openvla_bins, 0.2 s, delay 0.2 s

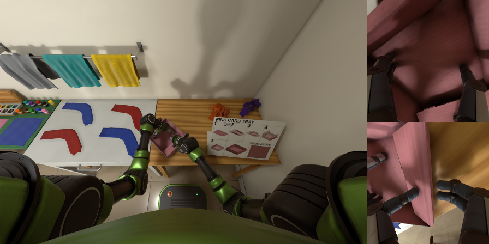R -44 173 867, -12 43 90, 71 67 -22, 31, tips 0 -25 129, 12 23 130, -12 23 130. L -151 100 947, -1 53 85, 98 -14 10, 126, tips 0 75 145, 12 -74 147, -12 -74 147. Base. Head 0 57. Camera 869, 0 -54 -84

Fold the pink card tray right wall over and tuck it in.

127 126 126 144 114 137 51 128 129 127 128 127 128 128 128 128 128 128 128 128 128 128 255 128 128 128 128 128 128 128 128 128 128 128 128 128 128
